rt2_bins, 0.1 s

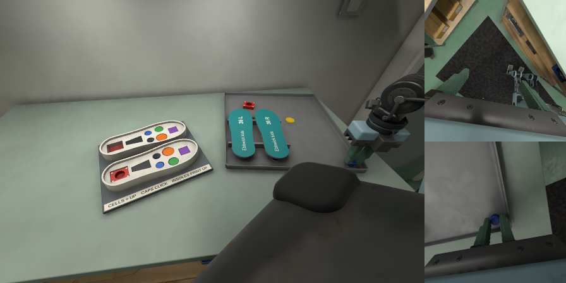R 173 -585 26, 0 1 -100, -71 -71 0, 20. L 359 480 320, 0 0 -100, 0 -100 0, 110. Base. Head -41 44. Camera 187 -55 423, 54 -48 -69, -66 -75 0

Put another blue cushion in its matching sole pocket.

0 128 128 128 128 128 128 220 128 128 128 128 128 128 0 128 128 128 128 128
